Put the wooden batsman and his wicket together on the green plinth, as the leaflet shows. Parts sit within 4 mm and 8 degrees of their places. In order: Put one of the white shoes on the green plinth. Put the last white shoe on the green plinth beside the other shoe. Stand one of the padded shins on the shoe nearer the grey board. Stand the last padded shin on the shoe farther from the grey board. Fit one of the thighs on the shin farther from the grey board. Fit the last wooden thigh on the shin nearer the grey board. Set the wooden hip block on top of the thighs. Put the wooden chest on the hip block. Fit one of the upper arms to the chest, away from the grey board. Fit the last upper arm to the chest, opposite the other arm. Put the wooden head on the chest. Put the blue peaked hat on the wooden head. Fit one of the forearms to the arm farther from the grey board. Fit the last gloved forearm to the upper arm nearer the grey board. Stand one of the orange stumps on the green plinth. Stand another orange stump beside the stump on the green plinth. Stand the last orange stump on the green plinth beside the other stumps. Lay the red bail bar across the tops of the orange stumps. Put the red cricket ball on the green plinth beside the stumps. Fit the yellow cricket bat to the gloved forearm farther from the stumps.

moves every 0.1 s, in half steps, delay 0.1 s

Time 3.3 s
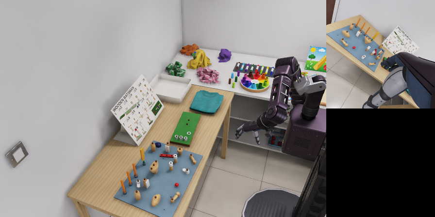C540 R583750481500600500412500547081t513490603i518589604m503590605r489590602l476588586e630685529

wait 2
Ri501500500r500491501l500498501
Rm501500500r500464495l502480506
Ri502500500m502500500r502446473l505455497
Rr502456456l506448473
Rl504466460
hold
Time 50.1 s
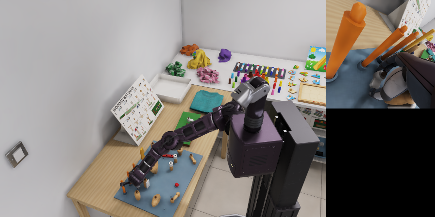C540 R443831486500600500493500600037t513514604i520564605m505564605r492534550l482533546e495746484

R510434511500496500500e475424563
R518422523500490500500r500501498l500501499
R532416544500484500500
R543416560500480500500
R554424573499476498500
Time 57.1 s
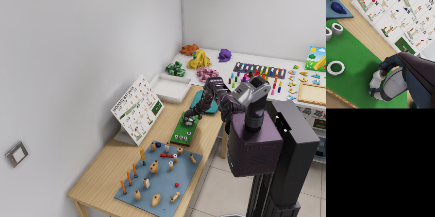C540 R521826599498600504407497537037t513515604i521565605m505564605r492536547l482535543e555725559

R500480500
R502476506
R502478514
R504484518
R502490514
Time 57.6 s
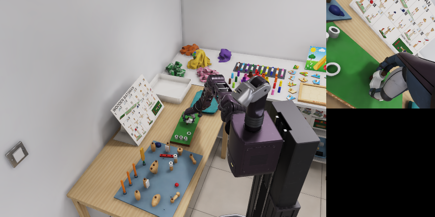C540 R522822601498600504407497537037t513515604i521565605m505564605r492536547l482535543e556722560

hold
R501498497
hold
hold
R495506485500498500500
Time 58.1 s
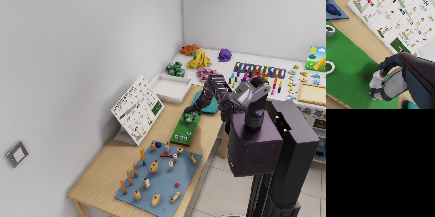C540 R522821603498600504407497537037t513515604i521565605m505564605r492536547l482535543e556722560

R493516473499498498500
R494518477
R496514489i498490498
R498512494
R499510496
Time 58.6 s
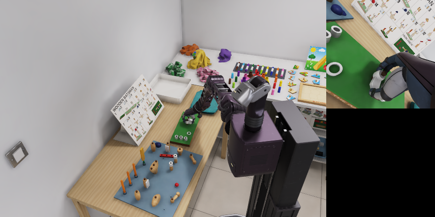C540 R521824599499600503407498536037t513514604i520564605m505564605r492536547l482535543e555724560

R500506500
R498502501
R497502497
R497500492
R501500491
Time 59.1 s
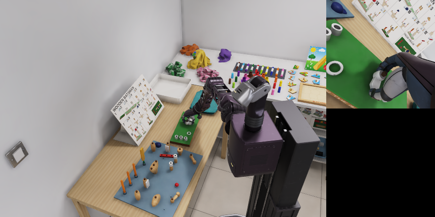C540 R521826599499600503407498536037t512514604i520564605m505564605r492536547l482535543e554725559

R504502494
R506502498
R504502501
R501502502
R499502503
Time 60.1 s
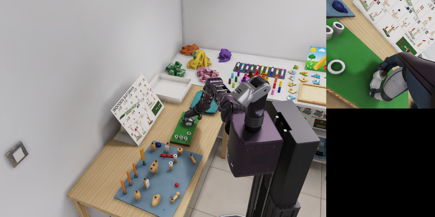C540 R521827599499600504407498536037t512514604i520564605m505564605r492536547l482535543e554726559

hold
hold
R499504498
R499508498t502512498i499493499m500495499
R501508497t500504500i499498500m500498500
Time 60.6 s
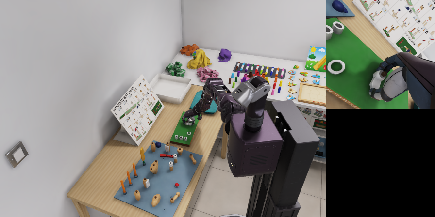C540 R521828599499600504407498536037t513514604i520564605m505564605r492536547l482535543e554727559

Rt500499500i500501500m500501500
Rt499497500i500503500m500503500
Rt499494500i500505500m500505500
Rt499492500i500506500m500506500r500498502l501498502
Rt499492500i500504500m500504500r500497503l500499502
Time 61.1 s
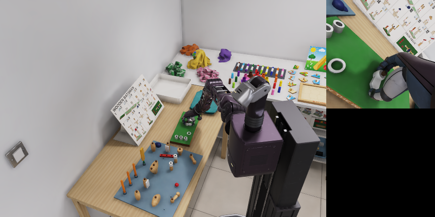C540 R521828599499600504407498536043t513513604i520569605m505568605r492536547l482535543e554728559

Rt499491500i500501500r500499504l500498505
Rt499491500r500499503l500499503
Rr500500502
Rt499493500r500500502l501499502
Rr500500502
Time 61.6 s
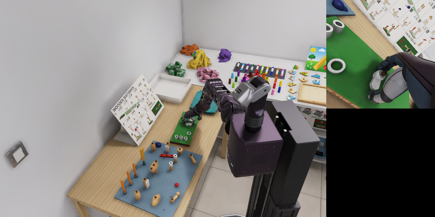C540 R521828599499600504407498536051t513507604i520571605m505571605r492534552l482533547e554728559

hold
Rr500500502l500500501
hold
Rr500500502
R501496496l500501501
R501484496e499488498
R499464498t500500501e499470498
R499450498t501504500e499456498
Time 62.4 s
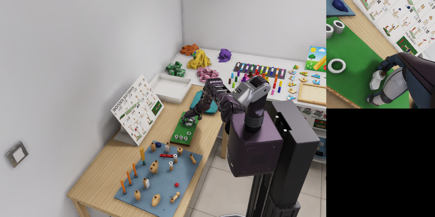C540 R521826599499600504407498536056t512503604i520571605m505571605r492534555l482533550e554724559

R499446496e500450500
R499446496e501450502
R499456496e500460500
R499472498t500501500e497478497
hold
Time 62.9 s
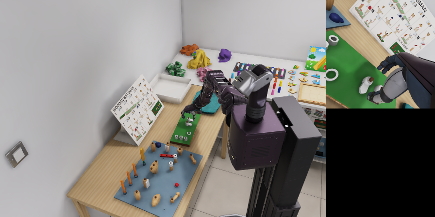C540 R521814599499600504407498536052t513507604i520571605m505571605r492534556l482533550e554713559

hold
hold
hold
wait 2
R501498496
Re508502499
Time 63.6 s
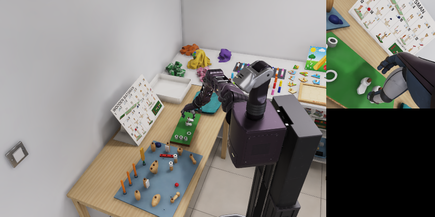C540 R521813599499600504407498536051t513508604i520571605m505571605r492534556l482533550e554713559

hold
Re513504500
hold
Re515506501
hold
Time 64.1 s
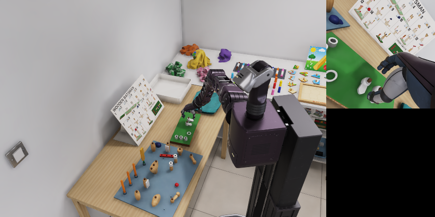C540 R521813599499600504407498536051t513508604i520571605m505571605r492534556l482533550e557713559

Re515504499
hold
Re517510501
hold
R501498497e519510500
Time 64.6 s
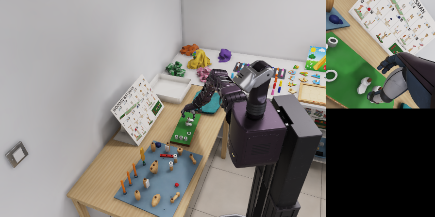C540 R521814599499600504407498536051t513508604i520571605m505571605r492534556l482533550e560714559

Re518506498
Re521510499
Re520510498
Re520512498
Re520512498
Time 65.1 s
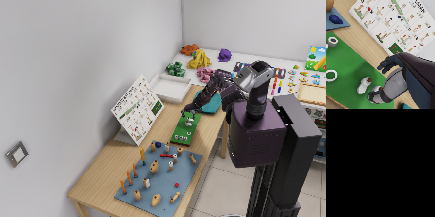C540 R521813599499600504407498536051t513508604i520571605m505571605r492534556l482533550e565716559

Re520514498
Re518512496
R497494492t500505500i500495500m500495500e518504496
R489488478e515494501
R480482465500502500500e520484502
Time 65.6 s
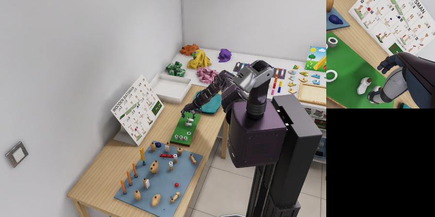C540 R521813599499600504407498536049t513508604i520570605m505570605r492534556l482533550e569718558

R473484456500514500500t500505500i499498500
R472488454498526501500t500501500
R472490454498534501500t500503500i500498500m500498500
R470492453498538501500t500499500i500499500m500499500
R470494455500538500500
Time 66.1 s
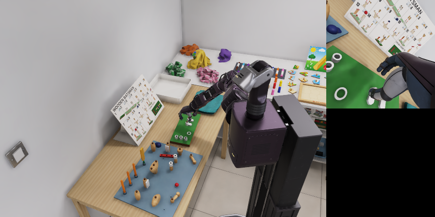C540 R514810588500600503415498553039t513514604i520565605m505565605r492534556l482533550e580722555

R470496453500540500500i500501500e514558472
R470496453500540500500e502554474
R468498454498540501500e491556473
R470498455498540501500
R470498453499540498500
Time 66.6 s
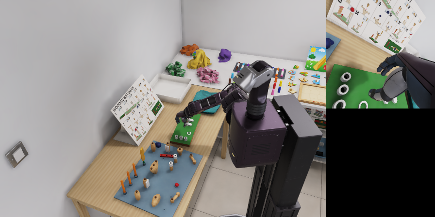C540 R507809577500600502439498579040t513513604i520566605m505565605r492534556l482533550e581737548

R470500453499540498500
R470500453500540500500e459542478
R470500453498540501500e456538476
R473500456500538500500e455538473
R474500460498530501500e460528480
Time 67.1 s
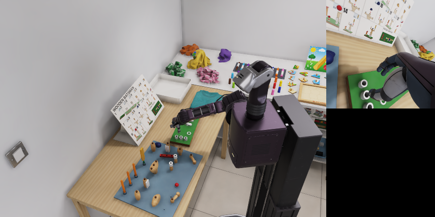C540 R500809567501600501467499594040t513513604i520566605m505565605r492534556l482533550e574746543

R474500465498520501500e444466533
R481500475498518501500e428418568
R489500480500522500500e418406563
R490500476499524498500e412418540
R487500475497524499500e413432523
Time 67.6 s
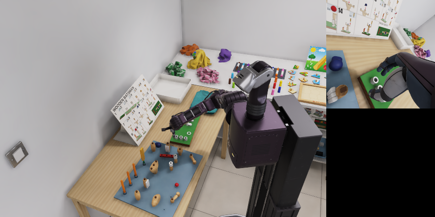C540 R494810558500600501490499599040t513513604i520566605m505565605r492534556l482533550e554735550

R486500475497526499500e413442510
R485500473498528501500e415450499
R484498471500528500500e420458488
R481498468499524498500e429470481
R478498465499518498500e438480478
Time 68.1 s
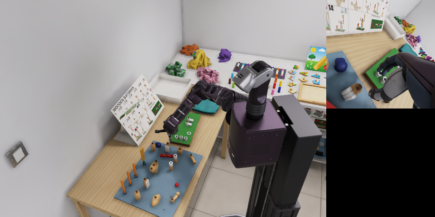C540 R490810551500600500513500599040t513513604i520566605m505565605r492534556l482533550e533723549

R483498474500512500500e459488484
R493498485
hold
hold
hold
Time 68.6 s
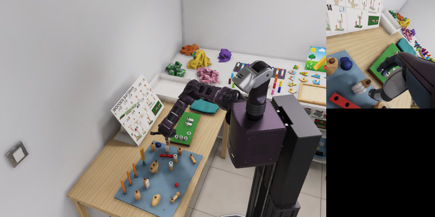C540 R488810547500600500520500598040t513513604i520566605m505565605r492534556l482533550e528722547

R494518496
R490538495500502500500
R490548495
R494546496500502500500
R499542498
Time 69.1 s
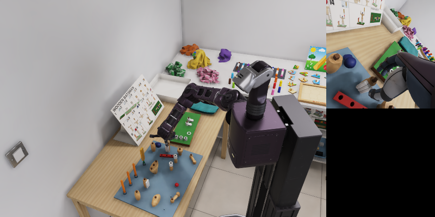C540 R486817547500600500521500598040t513513604i520566605m505565605r492534556l482533550e525728543

R501534497t500505500i500495500m500495500
R501524497
R500514500t500501500i500499500m501500500
R499506498t500506499i500497499m500498499r500500499l500500499
Rt500499500i500499500m501500500r499500500l500499500
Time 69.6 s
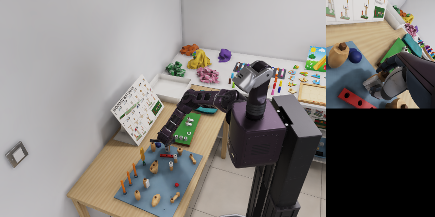C540 R486824547500600500522500598033t513516604i520562605m505562605r492534556l482533550e524732540

Rt500506499i500496499m500496499r500500499l500500499
Rt500503501i500497501m500497501r500500501l500500501
Ri500496500m500496500
Rt500498500i500496500m500496500
Rt500503499i500499499m500499499
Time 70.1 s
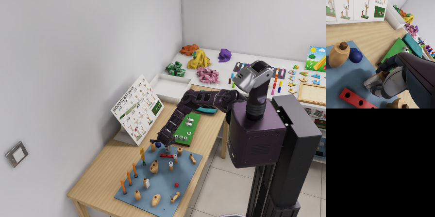C540 R486824546500600500522500598026t513520605i520559605m505559605r492534556l482533550e524732540

Rt501512497i499497499m500497499r500500498l501500498
Rt502519495i499495499m499495498
Rt502518495i499493499m499493498r500500497
Rt501516495i499491498m500491497l501500498
R502500499i499490498r500500498
